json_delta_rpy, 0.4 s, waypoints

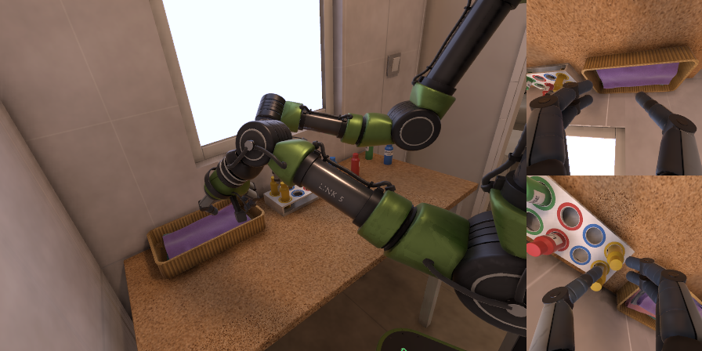R 569 -112 132, 0 2 -100, -33 94 2, 32, tips 0 -25 146, 12 24 146, -12 24 146. L 558 160 192, 44 -38 -82, 65 76 0, 60, tips 0 39 146, 12 -38 147, -12 -38 147. Base. Camera 189 519 517, 52 -72 -45, -84 -53 -13

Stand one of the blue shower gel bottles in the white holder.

{"right": {"position": {"x": -0.4, "y": -0.8, "z": 7.4}, "rotation": {"roll": 0.5, "pitch": -0.2, "yaw": 0.0}, "thumb": {"thumb_x": 0.0, "thumb_y": -0.6, "thumb_z": 0.0}, "index": {"index_x": 0.0, "index_y": 0.9, "index_z": 0.0}, "middle": {"middle_x": 0.0, "middle_y": 0.7, "middle_z": 0.0}}, "left": {"position": {"x": 0.2, "y": -0.8, "z": 0.1}, "thumb": {"thumb_x": 0.0, "thumb_y": 0.3, "thumb_z": 0.0}, "index": {"index_x": 0.0, "index_y": -0.4, "index_z": 0.0}, "middle": {"middle_x": 0.0, "middle_y": 0.4, "middle_z": 0.0}}, "base": {"forward": 0.4, "left": 0.4, "turn_left": 0.0}}
